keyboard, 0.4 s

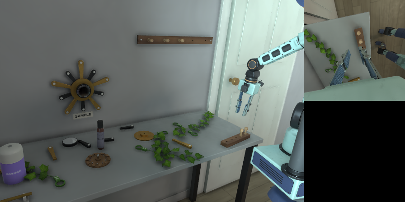R 546 457 1239, -6 99 10, 59 12 -80, 34. Base. Camera 635, 2 32 95, 100 -5 0

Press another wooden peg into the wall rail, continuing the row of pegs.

> d16 f58 s11 k4 l3
